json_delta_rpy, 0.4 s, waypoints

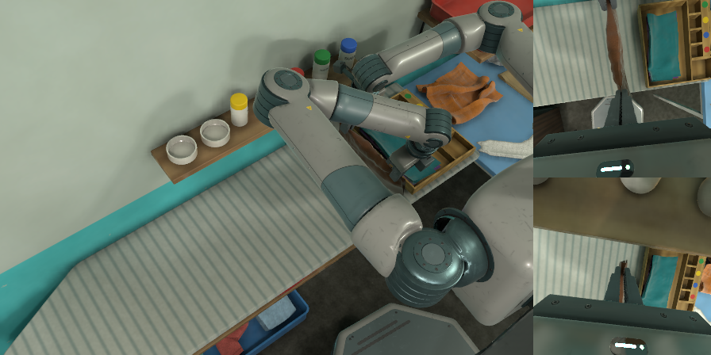R 585 -13 183, 21 -5 -98, 11 -99 7, 9. L 391 -35 181, 21 -4 -98, 11 -99 6, 2. Base. Camera -124 665 1312, 49 -29 -82, -49 -87 2

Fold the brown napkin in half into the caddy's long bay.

{"right": {"position": {"x": 0.3, "y": 1.6, "z": -0.1}, "rotation": {"roll": -0.1, "pitch": 0.0, "yaw": 0.0}, "grip": 0.04}, "left": {"position": {"x": 0.2, "y": 1.5, "z": 0.0}, "rotation": {"roll": -0.1, "pitch": 0.0, "yaw": -0.1}, "grip": 0.04}}
